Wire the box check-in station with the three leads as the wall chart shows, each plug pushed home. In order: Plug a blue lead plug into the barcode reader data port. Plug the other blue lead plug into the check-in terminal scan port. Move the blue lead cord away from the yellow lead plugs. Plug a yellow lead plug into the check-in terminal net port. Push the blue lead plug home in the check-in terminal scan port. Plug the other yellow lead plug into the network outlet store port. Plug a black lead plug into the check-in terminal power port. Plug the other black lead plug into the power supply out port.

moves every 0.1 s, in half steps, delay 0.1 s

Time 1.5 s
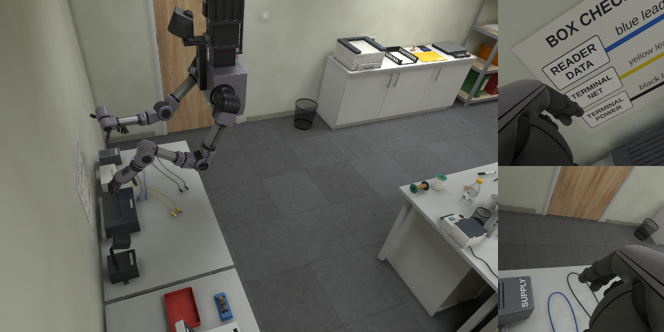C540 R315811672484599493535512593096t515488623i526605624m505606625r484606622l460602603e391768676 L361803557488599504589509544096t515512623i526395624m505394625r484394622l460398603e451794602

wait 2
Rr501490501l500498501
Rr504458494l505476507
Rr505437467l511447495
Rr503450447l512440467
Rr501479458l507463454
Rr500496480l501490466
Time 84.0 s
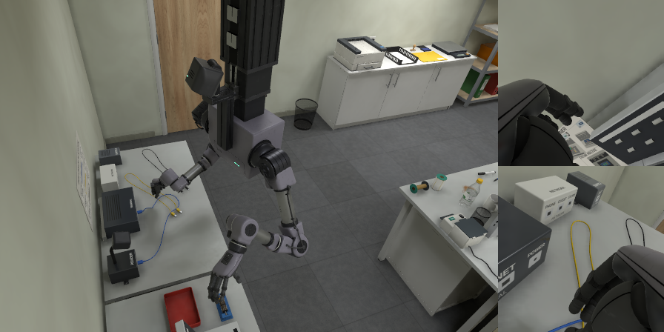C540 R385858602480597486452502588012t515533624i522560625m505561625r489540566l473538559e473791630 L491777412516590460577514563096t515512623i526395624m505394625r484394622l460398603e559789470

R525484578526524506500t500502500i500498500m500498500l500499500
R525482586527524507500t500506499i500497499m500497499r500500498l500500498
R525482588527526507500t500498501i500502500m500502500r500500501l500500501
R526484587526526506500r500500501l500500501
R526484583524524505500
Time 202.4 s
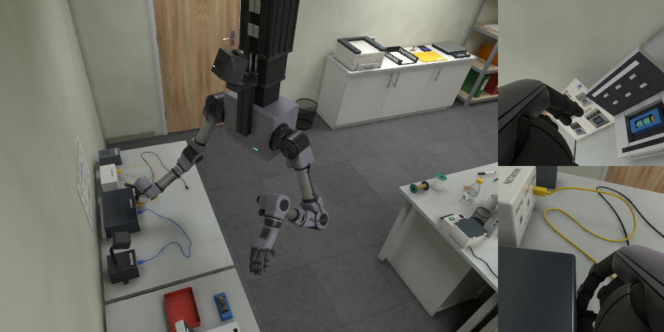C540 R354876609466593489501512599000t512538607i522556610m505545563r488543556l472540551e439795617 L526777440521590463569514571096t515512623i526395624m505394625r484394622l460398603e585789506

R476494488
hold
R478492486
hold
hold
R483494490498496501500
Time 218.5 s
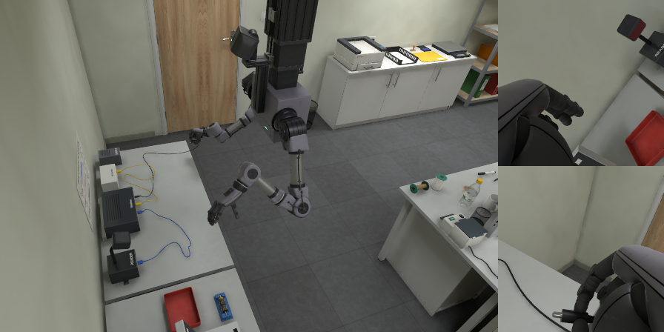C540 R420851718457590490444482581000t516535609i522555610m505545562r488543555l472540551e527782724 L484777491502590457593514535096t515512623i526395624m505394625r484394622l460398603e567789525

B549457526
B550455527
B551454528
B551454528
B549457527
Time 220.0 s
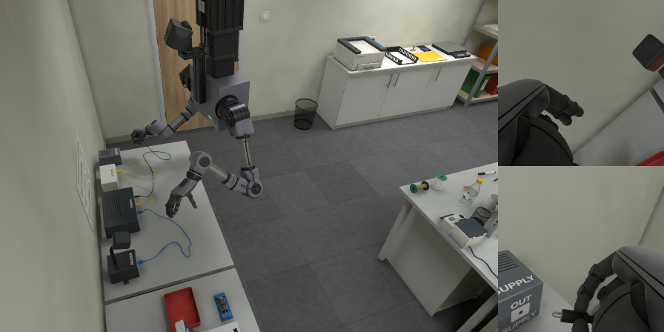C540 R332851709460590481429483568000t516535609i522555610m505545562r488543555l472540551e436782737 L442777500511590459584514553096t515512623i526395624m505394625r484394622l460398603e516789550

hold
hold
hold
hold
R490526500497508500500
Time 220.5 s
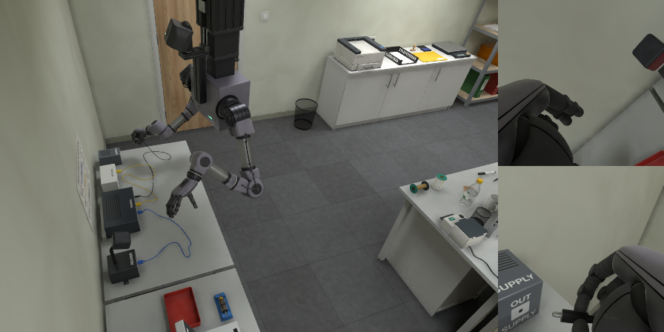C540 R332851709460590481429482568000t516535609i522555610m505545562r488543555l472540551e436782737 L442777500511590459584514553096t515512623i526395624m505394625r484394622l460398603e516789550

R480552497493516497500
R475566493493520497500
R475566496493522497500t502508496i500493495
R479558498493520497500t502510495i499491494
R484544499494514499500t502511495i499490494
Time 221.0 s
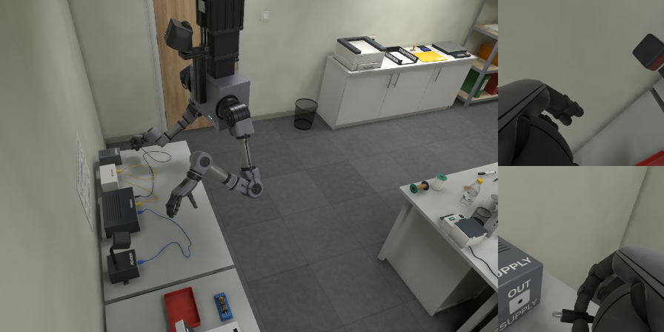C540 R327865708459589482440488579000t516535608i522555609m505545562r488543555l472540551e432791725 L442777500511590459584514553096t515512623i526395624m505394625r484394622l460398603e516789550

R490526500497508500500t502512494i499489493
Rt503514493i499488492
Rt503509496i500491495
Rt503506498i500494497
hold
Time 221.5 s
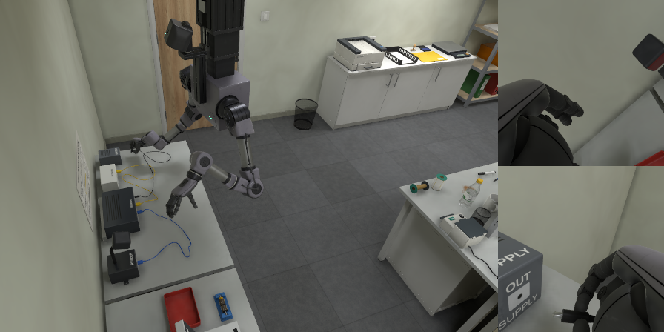C540 R325870708458589483444489582000t515535608i522555609m505545562r488543555l472540551e428793719 L442777501511590459584514553096t515512623i526395624m505394625r484394622l460398603e516789550

Rt502506497
hold
R497502500498506497500
R492506496496518491500
R486508491492530486500
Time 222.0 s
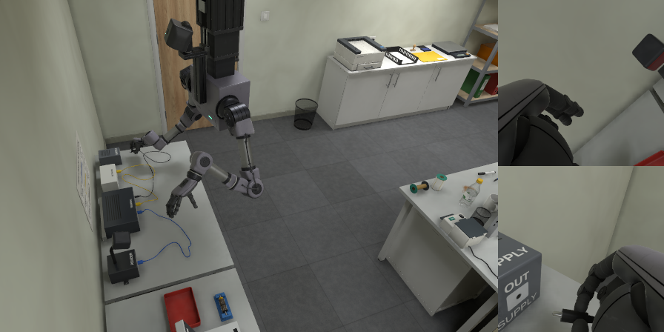C540 R325870708459590483446491584000t516535609i522555610m505545562r488543555l472540551e428794718 L442777501511590459584514553096t515512623i526395624m505394625r484394622l460398603e516789550

R483510487491536484500t501507497
R485512489491536484500t502509496i500492495
R486512491493534483500t502510495i499491494
R486512491493534483500t502512494i499489493
R482512489490536483500t503513494i499488493
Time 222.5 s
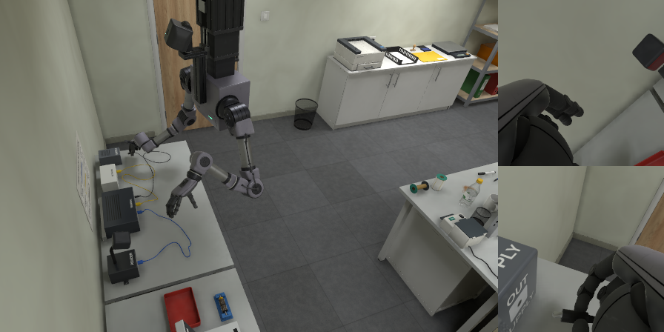C540 R321873706468594487474504596000t515535608i522555609m505545562r488543555l472540551e418797708 L442777501511590459584514553096t515512623i526395624m505394625r484394622l460398603e516789550

R479510488492532486500t503514493i499487492
R473508490495520489500
R476506490498510494500t503513493i499488492
R485502496t503509496i500492495
R496500498t503506497i500494496
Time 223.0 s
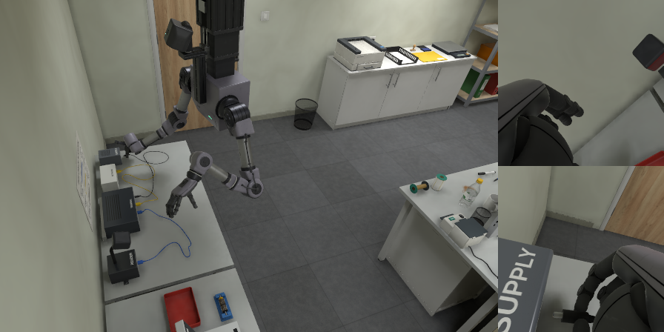C540 R316875703474596488494511599000t515535608i522555609m505545562r488543555l472540551e405796698 L442777501511590459584514553096t515512623i526395624m505394625r484394622l460398603e516789550

hold
Rt502506497
hold
R496500498
R493500497499500498500
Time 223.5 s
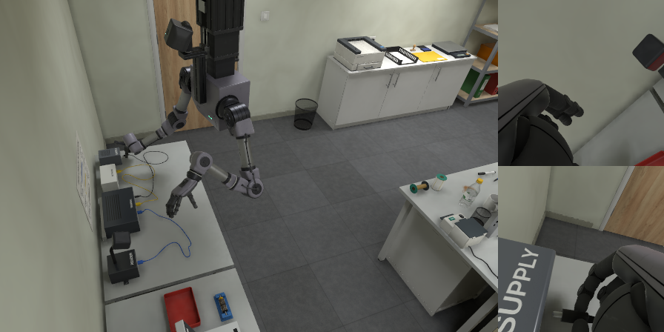C540 R316876703474596488494511599000t516535608i522555609m505545562r488543555l472540551e404796697 L442777501511590459584514553096t515512623i526395624m505394625r484394622l460398603e516789550

R489500495
R490500497
R493500497500502500500
R492498496500504500500
R490498497500504500500
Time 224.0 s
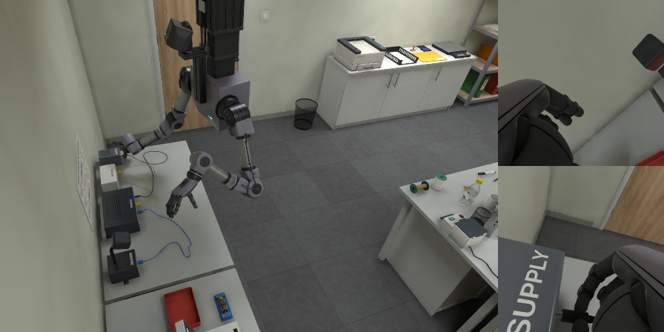C540 R313876702474596488495512599000t516535608i522555609m505545562r488543555l472540551e402795696 L442777501511590459584514553096t515512623i526395624m505394625r484394622l460398603e516789550

R489498495500504500500
Rt502508497i499492496
Rt502510496i499491495
Rt503511495i499490494
Rt503512494i499488493
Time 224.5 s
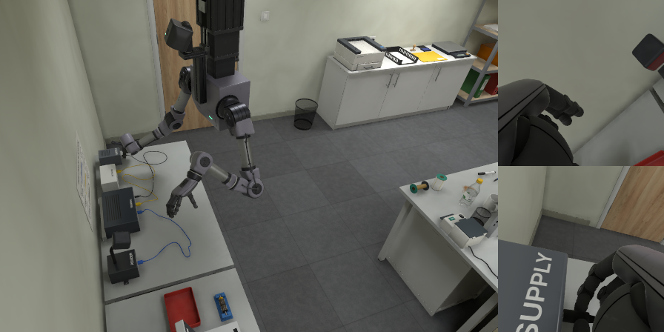C540 R313875702474596488498511599000t515536608i522555609m505545562r488543555l472540551e400795694 L442777501511590459584514553096t515512623i526395624m505394625r484394622l460398603e516789550

Rt504514493i499486491
Rt505519489i499482487
Rt505520488i499481486
R495498496500502503500t505521488
R492498496498504504500
R491498494497504507500
R490496493497506510500
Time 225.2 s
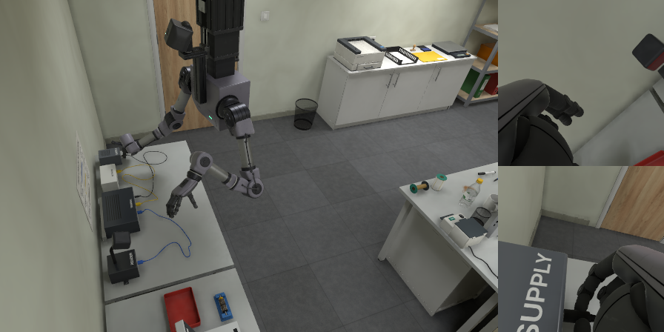C540 R312876702473596488499512599000t514537608i522555609m505545562r488543555l472540551e400795694 L442777501511590459584514553096t515512623i526395624m505394625r484394622l460398603e516789550

R489496491497510512500
R486494491497510512500
R483494490499508508500
R482492489
R481492487
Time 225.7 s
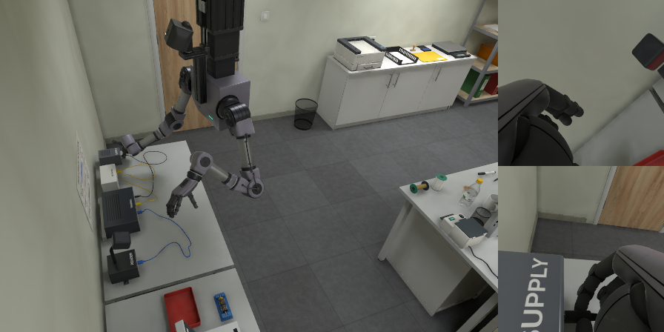C540 R312876702465593489506514599000t512537608i522555609m505545562r488543555l472540551e400795693 L443777501511590459584514553096t515512623i526395624m505394625r484394622l460398603e516789550

R479492488498500501500
R476492488
R476492488t509519489i499479485
R476492488
hold
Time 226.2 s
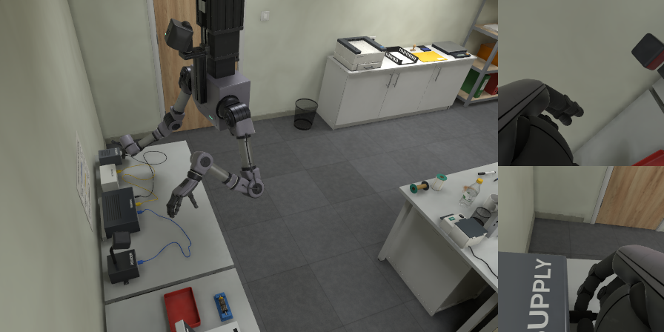C540 R310875701465593490507514599000t512538608i522556610m505545562r488543555l472540551e399794692 L443777501511590459584514553096t515512623i526395624m505394625r484394622l460398603e516789550

hold
R480492490
R477494489
hold
R476492488t507518489i499480486
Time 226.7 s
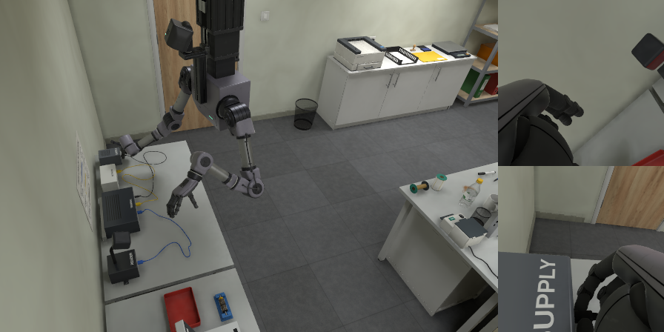C540 R310876701466593490507514599000t512538608i522555610m505545562r488543555l472540551e398794691 L443777501512590459584514553096t515512623i526395624m505394625r484394622l460398603e516789550

hold
R476492488
hold
hold
R484494492498496504500
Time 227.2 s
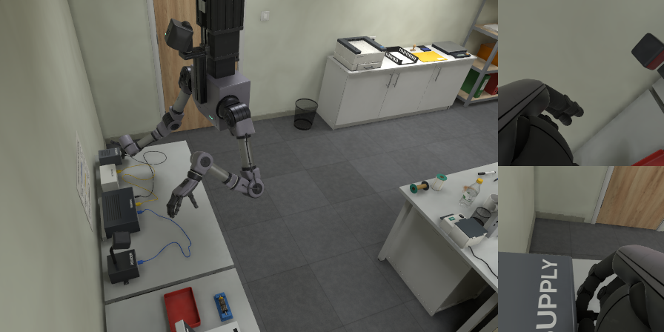C540 R310876701465593490507514599000t510539607i522555610m505545562r488543555l472540551e397794691 L443777501512590459584514553096t515512623i526395624m505394625r484394622l460398603e516789550

R490494493498494504500
R495496496500494503500
R500498500
R503500500
R504500502
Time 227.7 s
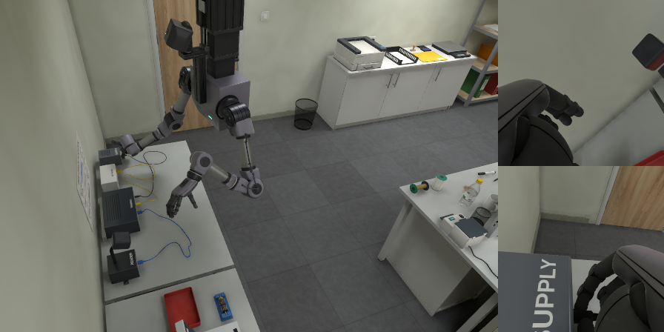C540 R310876701464593488504514599000t511538608i522555610m505545562r488543555l472540551e400795693 L442777501511590459584514553096t515512623i526395624m505394625r484394622l460398603e516789550

R504502502
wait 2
Rt505515492i499485490
R503500500t502505498i500494497
R504500499t500499500i500501500
hold
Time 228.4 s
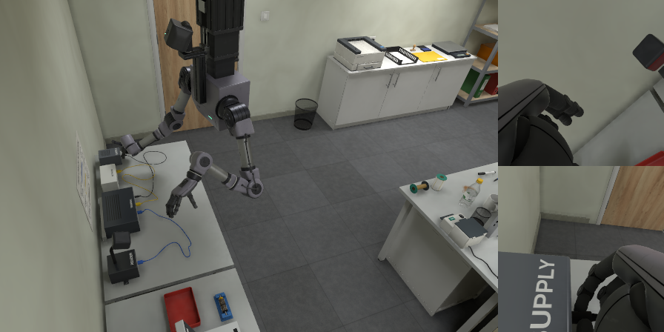C540 R310876701464593488504514599000t512537608i522555610m505545562r488543555l472540551e400795693 L442777500511590459584514553096t515512623i526395624m505394625r484394622l460398603e516789550

Rt500499500i500501500
Ri500501500
Rt500497500i500503500
Rt501493501i501507499m500499503r500499503l500499502
R500500500t502489501i501511499m500499506r500499505l501498505
Rt503492501m500500507r500499505l501498506
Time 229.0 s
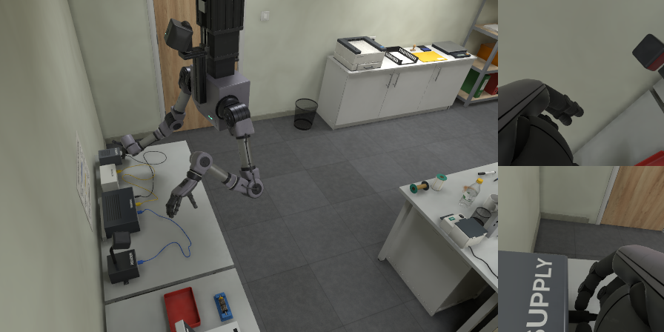C540 R311876701464593488504514599005t512533608i522560610m505544563r488543556l472540551e401795693 L442777501511590459584514553096t515512623i526395624m505394625r484394622l460398603e516789550

Rt502496499i500504500m500500506r500499506l500499505
Rt502500499m500500506r500499505l500499503
Rr500499504l500499502
hold
R497498500m500500501l500500501
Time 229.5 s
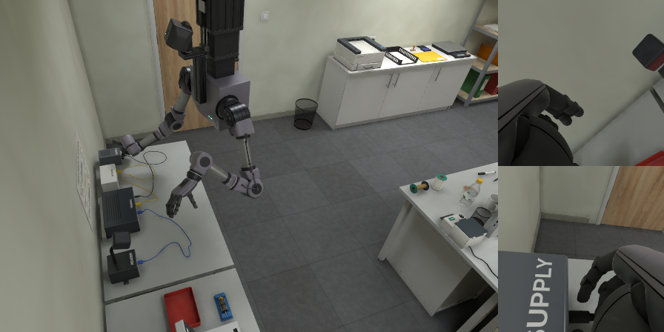C540 R311876701464593488504514599016t515525608i523568609m505544573r489541565l473537558e401795693 L442777501511590459584514553096t515512623i526395624m505394625r484394622l460398603e516789550

Rr500500501
R497496500
R502486499
R507472503500496500500
R512470506503486500500t501499500
R517474510508476501500t500499500
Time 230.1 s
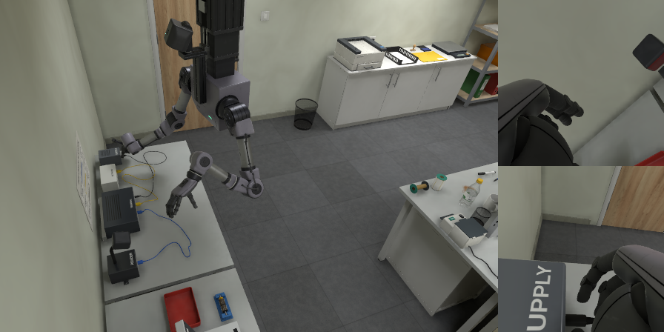C540 R311872701464593487502514599015t515526608i523568609m505544574r489540566l473537559e403795696 L442777500511590459584514553096t515512623i526395624m505394625r484394622l460398603e516789550

R517480510510470503500
R516486508508468504500
R516488508508466504500
R517490510510466503500
R517490510510466503500
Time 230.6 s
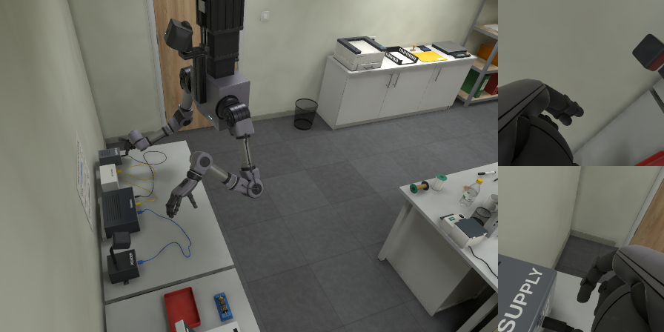C540 R316867703466593485474505596016t515525608i523568609m505544574r489540566l473537559e413796706 L442777501511590459584514553096t515512623i526395624m505394625r484394622l460398603e516789550

R514490509508466504500
R516490508508466504500
R516490508510468503500
R516490508510468503500
R514490509508468504500
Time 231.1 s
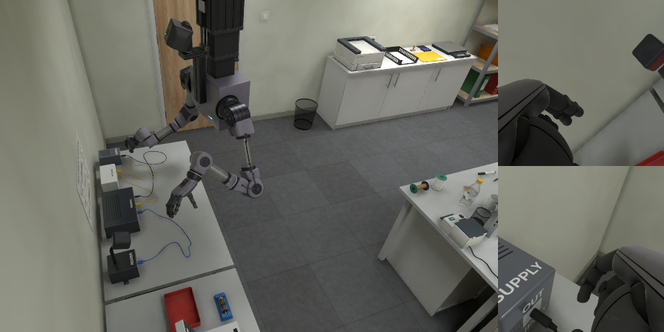C540 R320864706468593484446496584016t515525608i523568609m505544574r489540566l473537559e421794716 L442777501511590459584514553096t515512623i526395624m505394625r484394622l460398603e516789550

R517488510508466504500
R516488508508468504500
R509494506505480504500
hold
R500500500
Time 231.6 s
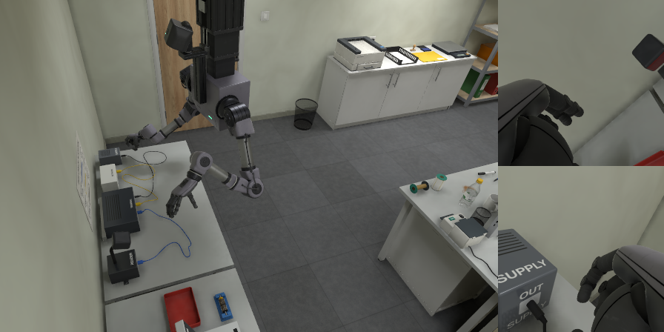C540 R323862707469593482428489568016t515525608i523568609m505544574r489540566l473537559e427790726 L442777501511590459584514553096t515512623i526395624m505394625r484394622l460398603e516789550

hold
R504498502500498500500t500498500i500502500
R520486508504492502500t500494501i501505500
R541472515506486505500t500492502i501507500
R559460524507480510500t500494500
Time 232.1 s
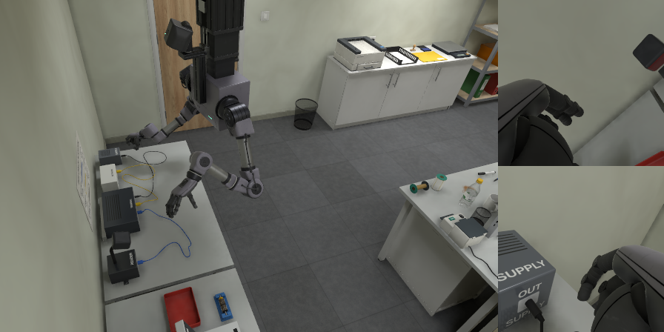C540 R326860708469593482425487565021t515521609i523571609m505544574r489540566l473537559e428788728 L442777500511590459584514553096t515512623i526395624m505394625r484394622l460398603e516789550

R567454528508476511500t500498499
R571450530508474511500
R574448528510474510500
R570452525509476509500
R560458521507478510500
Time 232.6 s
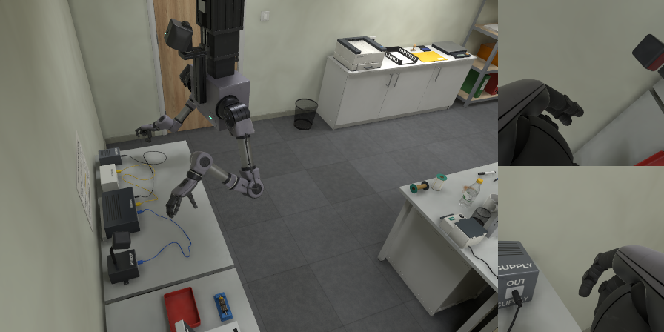C540 R344847716464592483415475546027t515518608i523575609m505544574r489540566l473537559e438769749 L442777501511590459584514553096t515512623i526395624m505394625r484394622l460398603e516789550

R546466516504482509500
R537474513504486505500
R520486508501492502500
hold
hold
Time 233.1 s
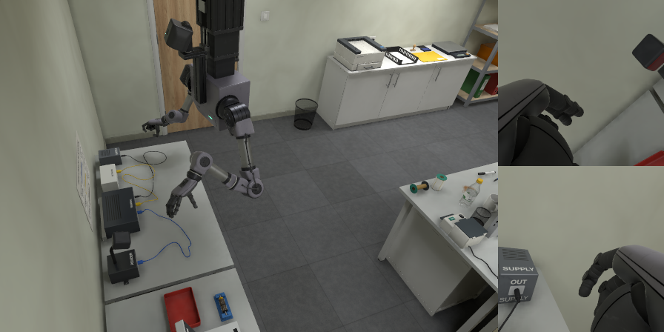C540 R354840719462591482411469535027t515518608i523575609m505544574r489540566l473537559e436751761 L442777501511590459584514553096t515512623i526395624m505394625r484394622l460398603e516789550

hold
hold
hold
hold
hold
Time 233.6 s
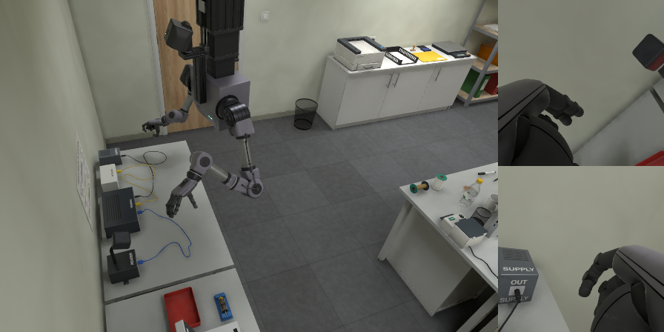C540 R354840719462591482411469535027t515518608i523575609m505544574r489540566l473537559e435750761 L442777500511590459584514553096t515512623i526395624m505394625r484394622l460398603e516789550

hold
hold
hold
hold
hold
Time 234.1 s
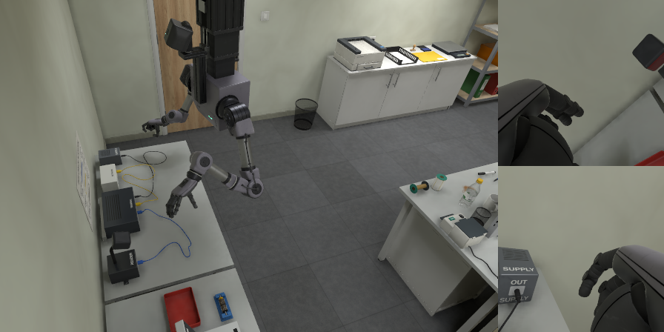C540 R354840719462591482411469535027t515518608i523575609m505544574r489540566l473537559e435750761 L442777501511590459584514553096t515512623i526395624m505394625r484394622l460398603e516789550

done
